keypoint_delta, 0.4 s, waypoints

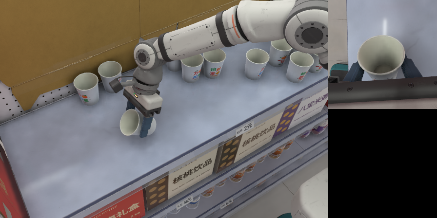R -78 761 559, -21 93 -29, -61 10 79, 63. Camera 833, 0 78 63, 100 0 0

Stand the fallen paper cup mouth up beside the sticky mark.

R489524491452448449438444425
